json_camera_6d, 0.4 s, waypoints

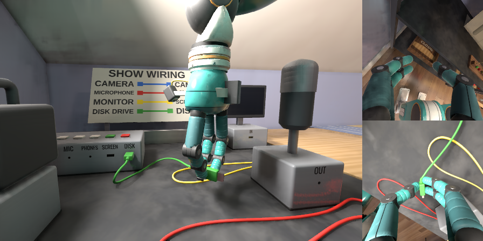R 39 74 260, -1 99 13, 55 -10 83, 4, tips 0 -13 145, 12 7 146, -12 10 145. L -272 392 10, -7 62 78, 73 -50 46, 40, tips 0 29 145, 12 -28 146, -12 -28 146. Base. Camera 937, 0 -99 -12
{"right": {"position": [0.039, 0.074, 0.260], "rotation": [-0.836, -0.085, 0.542, 0.549, -0.105, 0.829], "gripper": 0.004, "thumb": [0.000, -0.013, 0.145], "index": [0.012, 0.007, 0.146], "middle": [-0.012, 0.010, 0.145]}, "left": {"position": [-0.272, 0.392, 0.010], "rotation": [-0.676, -0.603, 0.423, 0.734, -0.497, 0.464], "gripper": 0.040, "thumb": [0.000, 0.029, 0.145], "index": [0.012, -0.028, 0.146], "middle": [-0.012, -0.028, 0.146]}, "base": [0.000, 0.000, 0.000]}

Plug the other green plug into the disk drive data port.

{"right": {"position": [0.039, 0.063, 0.259], "rotation": [-0.836, -0.083, 0.543, 0.549, -0.104, 0.829], "gripper": 0.000, "thumb": [0.000, 0.010, 0.134], "index": [0.012, -0.011, 0.137], "middle": [-0.012, -0.006, 0.138]}, "left": {"position": [-0.272, 0.392, 0.010], "rotation": [-0.676, -0.603, 0.423, 0.734, -0.496, 0.464], "gripper": 0.040, "thumb": [0.000, 0.029, 0.145], "index": [0.012, -0.027, 0.146], "middle": [-0.012, -0.028, 0.147]}, "base": [0.000, 0.000, 0.000]}
